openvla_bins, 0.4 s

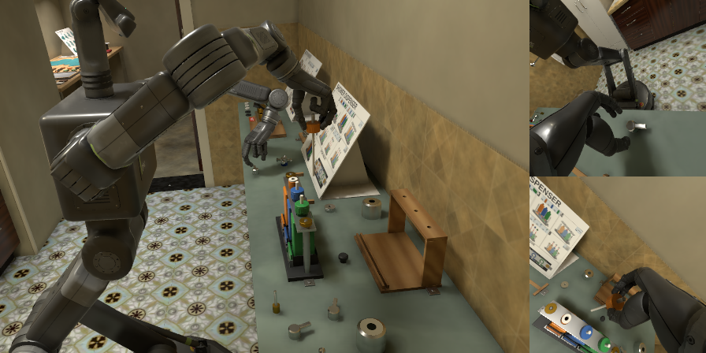R 114 -125 996, 7 90 43, 98 -14 13, 25, tips 15 26 124, 23 65 125, 6 67 126, -10 43 55, -22 42 51. L -29 -59 1495, 6 90 43, 77 -32 55, 46, tips 15 -17 124, 24 -77 126, 6 -77 125, -10 -40 66, -21 -39 60. Base. Camera 1470, -7 -90 -43

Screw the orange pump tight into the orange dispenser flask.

94 124 156 126 103 116 27 128 127 128 129 129 129 128 128 128 128 128 128 128 128 128 128 128 128 128 128 128 123 128 128 128 128 128 128 128 128 128 128 128 128 128 128 128 128 128 128
